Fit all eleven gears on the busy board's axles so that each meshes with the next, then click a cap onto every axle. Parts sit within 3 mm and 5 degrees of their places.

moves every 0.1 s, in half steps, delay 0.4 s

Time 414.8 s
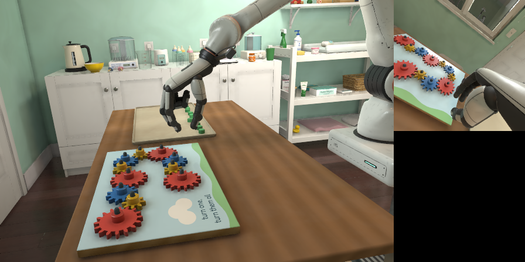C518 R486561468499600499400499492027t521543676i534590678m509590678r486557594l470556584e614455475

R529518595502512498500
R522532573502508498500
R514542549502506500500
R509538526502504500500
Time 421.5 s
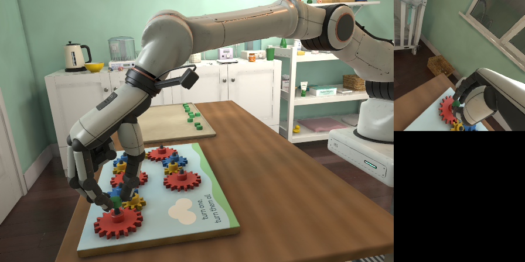C518 R455564367500600500410500457014t521547676i534582678m509583677r485561579l469559572e574499435

hold
R504506504
R504512506
R502514506
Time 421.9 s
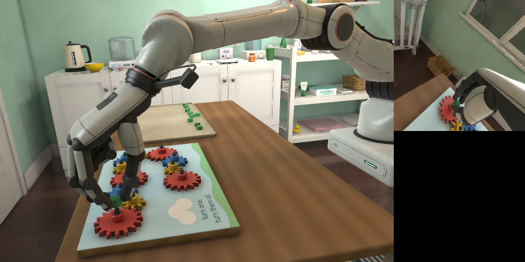C518 R455564367500600500410500457014t521547676i534582678m509583677r485561579l469559572e574499436

R502512504
R502512502
R502512502
R502512502
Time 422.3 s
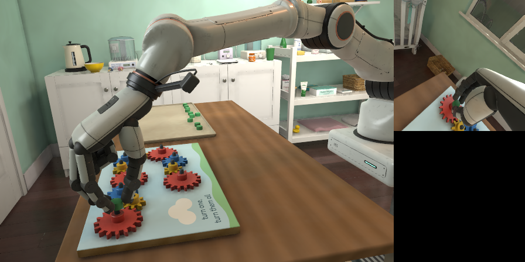C518 R455566367500600500410500457014t521547676i534582678m509583677r485561579l469559572e574498436

R502512502
hold
hold
hold
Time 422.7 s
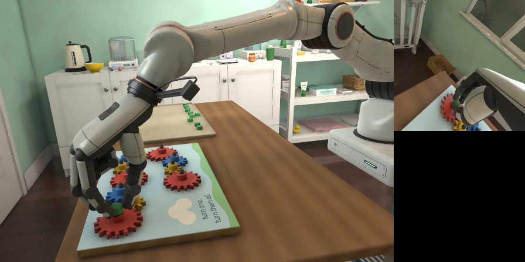C518 R455568367500600500410500457014t521548676i534582678m509583677r485561579l469559572e574498436

hold
Rt503518495i498492498m499493498r500500501l501500501
R502510502t504530489i497486495m499487495r500500502l501500502
R502514502t505536486i497483494m499485493r500500501l500500501
R502518504t505536485m499484493r500501499
R502518502l500500499
hold
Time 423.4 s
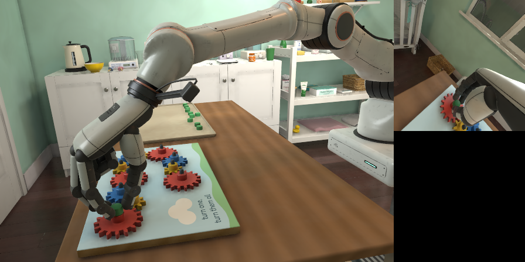C518 R455569367500600500410500457013t521548676i534582678m509582677r486561580l469559573e574498436

R502512502
R502504502
R502498502
R502492502
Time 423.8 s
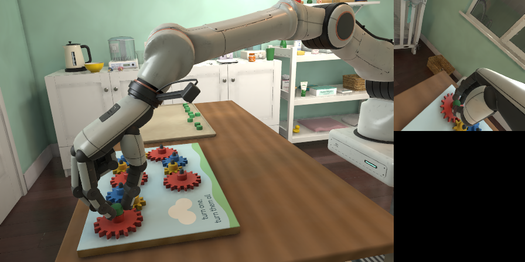C518 R455569368499600500410499457011t521549676i534580678m508581677r486561580l468559573e574498436

R502490502
Ri496483493r500500499
hold
hold
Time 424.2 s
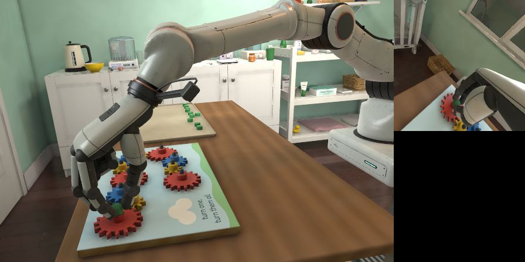C518 R455568368500600500410500457011t521550676i535581678m508582678r486561580l469559573e574498436

Rt502518494i498491497m500492496
Rt500501500i500500501m500499500r500500501
Rt500499500i500501500m500501500r500500501
Rt500499500i500501500m500501500r500501500
Rt500499499i500502499m500502499r500500499
Rt500498499i500503499m500502499
Rt500495500i499507500m500506500r500497504l501498503
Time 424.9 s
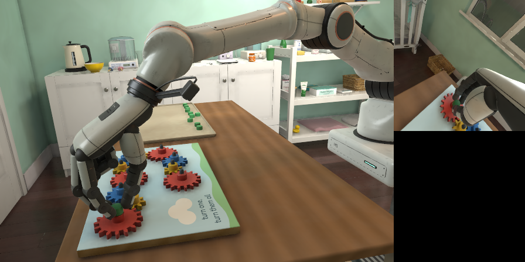C518 R455568368500600500410500457014t521548676i535583679m508583678r486561580l469559573e574498436

Rt500496501r500499506l501496505
Rr500499505l501498507
Rr500498509l501499504
R500490502l501500503
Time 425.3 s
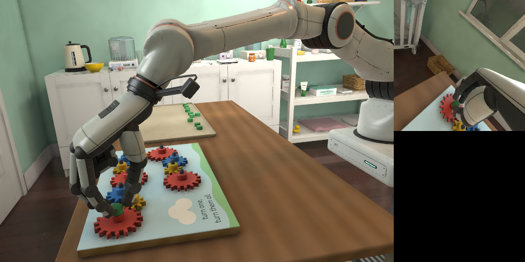C518 R455567367500600500410500457018t521546675i535585678m508586677r486561580l469559573e574498436

R500474502r500499506l501500502
R507466520l500500502
R516470551500504500500l500500503
R522478581500508500500
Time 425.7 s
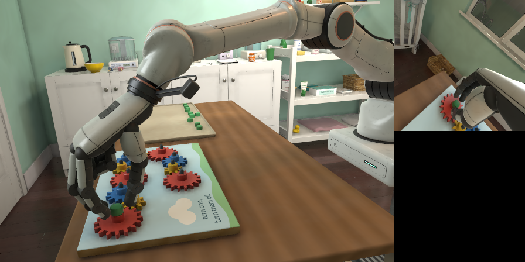C518 R455568368500600500410500457026t521543676i534590678m508590678r486558589l469556580e574498436

R527488597500510500500r500500501l501500503
R529496603500510500500
R531498605500510498500
R529498605500510498500
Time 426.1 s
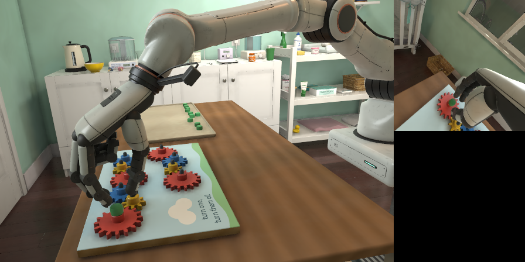C518 R457562374500600500409500459026t521543676i534590678m508591678r486557593l469555583e578487441

R529498603502512498500
R529498603502512498500
R529498601502512498500
R529498603502512498500
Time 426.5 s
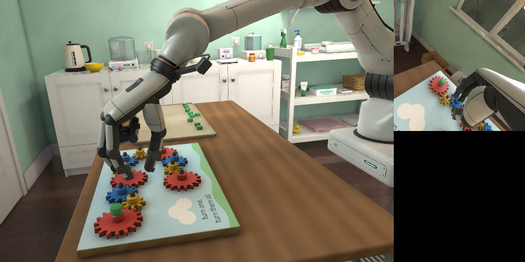C518 R463561396499600499406499466026t521543676i534590678m508591678r486557594l470555585e588473452

R529498603502512498500
R527498603502512498500
R527498603502514498500
R527498601502514498500
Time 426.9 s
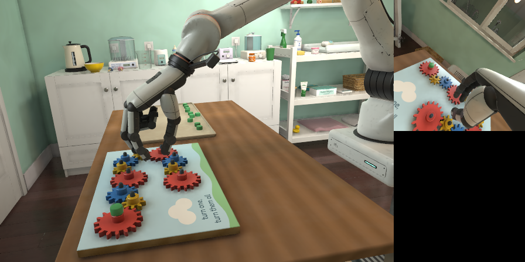C518 R469561419499600499403499475026t521543676i534590678m508591678r486557594l470555585e596464461

R529498603502512498500
R529498603502512500500
R527498601502512500500
R527498601502512498500
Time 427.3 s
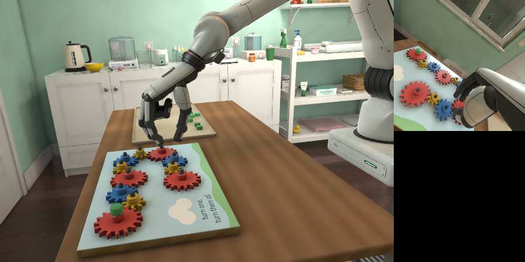C518 R475561441499600499401499484026t521543676i534590678m508591678r486557594l470555585e604459468

R527498603502514498500
R529498603502512498500
R529498601502512498500
R529498603502512498500
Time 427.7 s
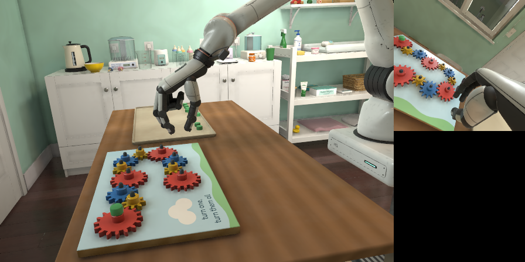C518 R482561463499600499400499494026t521543676i534590678m508591678r486557594l470555585e610456474

R527500603502512500500
R527504601502510500500
R527514595502510498500
R524526581502510498500
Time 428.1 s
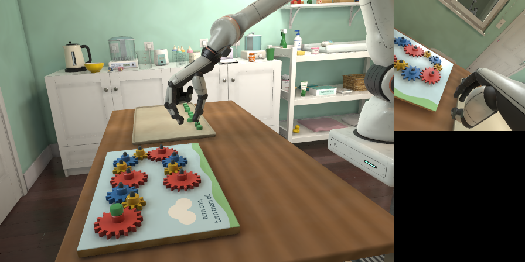C518 R488561485500600499400500503026t521543676i534590678m508591678r486557594l470555585e615455478

R517538557502506500500
R510540534502504500500
R505530514
R502518502502502500500
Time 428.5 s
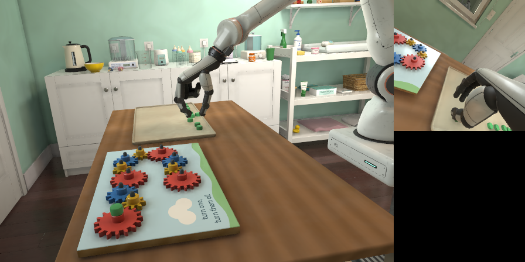C518 R493563507500600499401500511026t521543676i534590678m508591678r486557594l470555585e616455482

hold
hold
hold
R502498500
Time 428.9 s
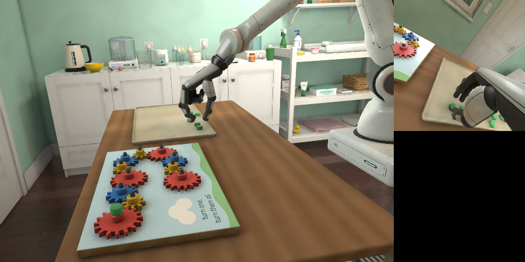C518 R495571513500600499401500514026t521543676i534590678m508591678r486557594l470555585e613456484

hold
R502498498
hold
hold
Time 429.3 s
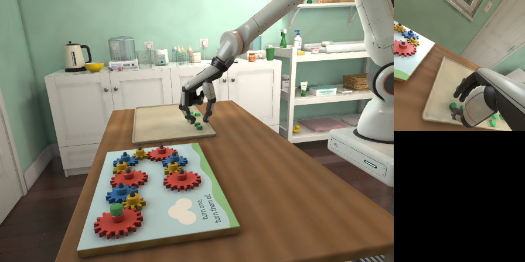C518 R495572513500600500401500514026t521543676i534590678m508591678r486557594l470555585e613456484

R502500500
hold
R502502500
R502514502
R502526506
R502526504
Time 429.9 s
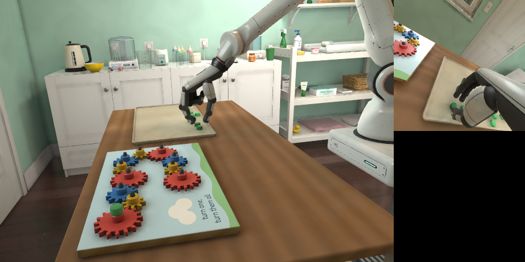C518 R495572513500600500401500514026t521543676i534590678m508591678r486557594l470555585e613456484

R500518502
R502510500
R502504500
hold
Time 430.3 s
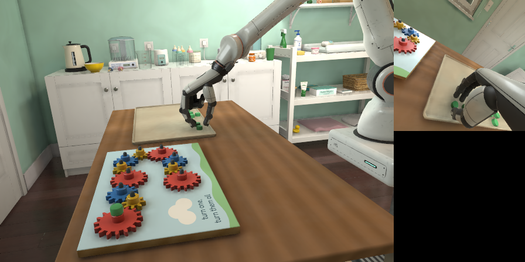C518 R495576513500600500401500514026t521543676i534590678m508591678r486557594l470555585e611457485

hold
Rt501504501i500494500m501495500
hold
Rt500505500i500493500m500494500
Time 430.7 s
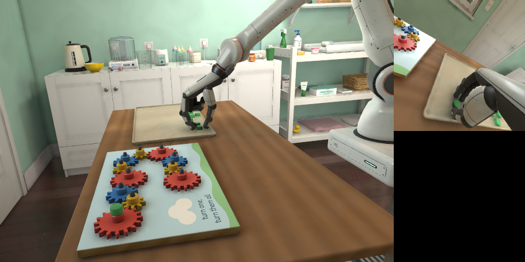C518 R495578513500600500401500514026t521543676i534590678m508591678r486557594l470555585e610457485

Rt500506500i500494500m500494500
Rt500507500i500494500m500494500
Rt500501499i499499499m500498499
Rt501506497i499497498m500498498r500500499l500500499
Rt501510497i499495498m499497498r499500496l500500497
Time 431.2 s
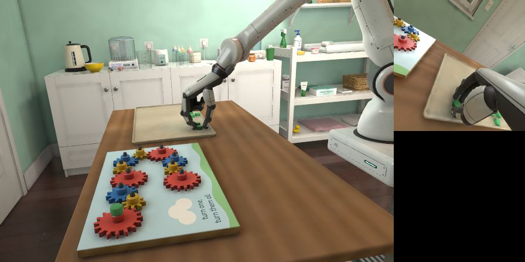C518 R495577513500600500401500514017t521546677i534584679m509585678r486557594l470555585e610457485

R502502498t501513496i499493498m500496498l501500496
Rt501512497r500500496l501501496
R502494498r500500496l501501496
R502478498m499495498r500500496
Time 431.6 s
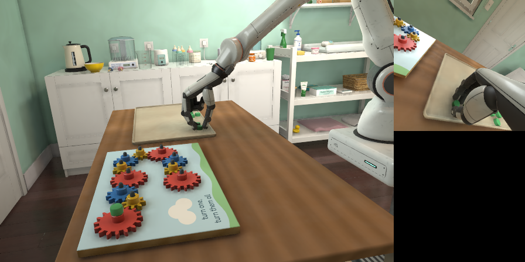C518 R495578513500600500401500514015t521546677i534583678m509582678r486557594l470555584e610457485

R498454492500498500500r500501496l500501497
R495434480r500501496l500501497
R490434456500494500500
R483446431500492500500r500501496l500501497
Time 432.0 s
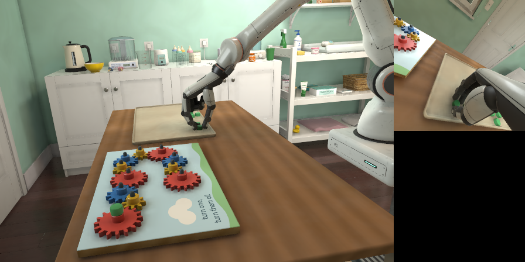C518 R495577513500600500401500515013t521548677i534582678m509582678r486557588l470557579e611456485

R478462411500490500500
R475478401500488500500
R473488397500488500500r499502498l500501498
R473496399498488500500
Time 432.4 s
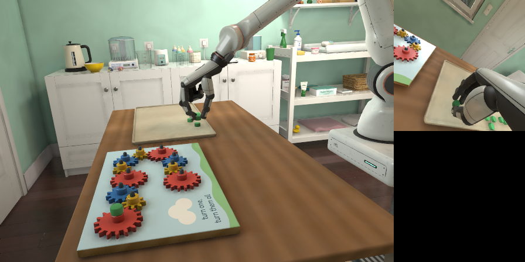C518 R493564506500600500401500511013t521548677i534582678m508582678r486558584l470558576e616454481

R475498399498488500500
R475498399498486500500
R475498397498486500500
R475500399498486500500
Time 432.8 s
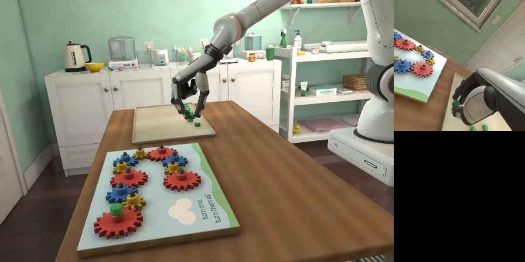C518 R487560485500600501400500503013t521548677i534582678m508582678r486560580l469559573e614455477

R475498399498486502500
R475498399498486502500
R475498401498488502500
R473498401498486502500
